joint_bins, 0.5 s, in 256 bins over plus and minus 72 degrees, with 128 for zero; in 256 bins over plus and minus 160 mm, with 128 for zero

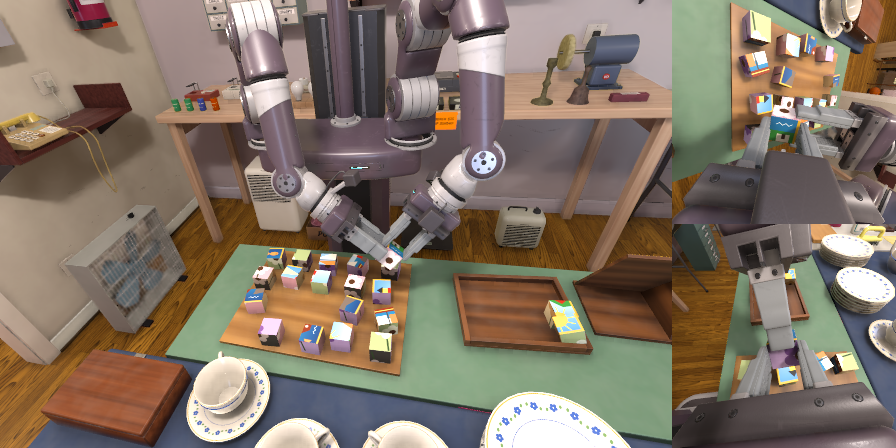R joints -29 16 54 91 113 43 7, 374 144 909, 12 79 -60, 98 0 20, 38. L joints 24 16 37 110 61 44 -83, 374 179 913, 15 -60 -78, -12 -80 59, 38. Torso joints 690. Base. Camera 894 202 1357, -78 -22 -59, -20 98 -9

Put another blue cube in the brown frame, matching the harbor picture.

128 128 128 128 128 128 128 141 128 128 128 128 128 128 128 1 128 128 128 128
